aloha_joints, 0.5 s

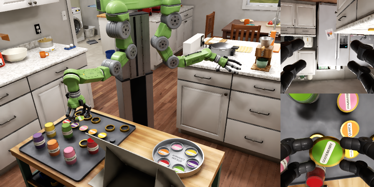R joints 66 -22 81 47 130 135 -44, 245 -563 141, 1 1 -100, -30 95 1, 34, tips 18 -25 130, 18 24 130, -18 25 130, -18 -25 130. L joints 80 -31 49 78 74 -60 -138, 329 635 170, 77 54 -35, -57 82 0, 67, tips 18 42 147, 18 -42 147, -18 -42 147, -18 42 147. Torso joints 827. Base. Camera 1420 -846 883, -77 44 -46, 52 85 -5
[1.390, -0.540, 0.858, 1.360, 1.287, -1.044, -2.402, 0.53, 0.018, 0.042, 0.147, 0.018, -0.042, 0.147, -0.018, -0.042, 0.147, -0.018, 0.042, 0.147, 1.153, -0.388, 1.416, 0.826, 2.268, 2.361, -0.767, 0.27, 0.018, -0.025, 0.130, 0.018, 0.024, 0.130, -0.018, 0.025, 0.130, -0.018, -0.025, 0.130, 0.827, 0.000, 0.000, 0.000]

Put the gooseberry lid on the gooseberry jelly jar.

[1.389, -0.539, 0.859, 1.359, 1.285, -1.042, -2.401, 0.54, 0.018, 0.042, 0.147, 0.018, -0.042, 0.147, -0.018, -0.042, 0.147, -0.018, 0.042, 0.147, 1.362, -0.174, 1.269, 0.724, 2.310, 2.290, -0.746, 0.15, 0.018, -0.024, 0.129, 0.018, 0.021, 0.129, -0.018, 0.021, 0.129, -0.018, -0.021, 0.129, 0.827, 0.000, 0.000, 0.000]
